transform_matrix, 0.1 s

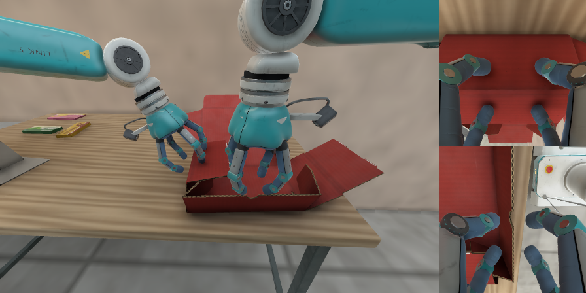R 378 -64 892, 1 0 -100, -70 72 0, 40, tips 0 -26 123, 27 0 123, 0 27 123, -27 0 123. L 494 54 865, 0 -45 -89, 71 63 -31, 63, tips 0 38 123, 37 0 123, 0 -39 123, -38 0 123. Base. Head -2 28. Camera 167 -3 1065, 88 -3 -47, -3 -100 0
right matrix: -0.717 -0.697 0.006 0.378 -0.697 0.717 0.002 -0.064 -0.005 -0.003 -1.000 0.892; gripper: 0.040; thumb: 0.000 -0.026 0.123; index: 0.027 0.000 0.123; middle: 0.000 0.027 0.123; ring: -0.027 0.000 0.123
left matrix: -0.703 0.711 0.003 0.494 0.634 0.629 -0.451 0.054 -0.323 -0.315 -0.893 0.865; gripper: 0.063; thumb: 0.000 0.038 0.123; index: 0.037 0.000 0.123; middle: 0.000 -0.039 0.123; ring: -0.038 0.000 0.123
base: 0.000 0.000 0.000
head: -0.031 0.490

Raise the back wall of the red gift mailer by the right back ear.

right matrix: -0.717 -0.697 0.005 0.378 -0.697 0.717 0.002 -0.064 -0.005 -0.003 -1.000 0.891; thumb: 0.000 -0.027 0.123; index: 0.026 0.000 0.124
left matrix: -0.703 0.712 0.001 0.494 0.638 0.631 -0.442 0.056 -0.315 -0.310 -0.897 0.861; gripper: 0.048; thumb: 0.000 0.038 0.124; index: 0.038 0.000 0.123; middle: 0.000 -0.033 0.122; ring: -0.038 0.000 0.124
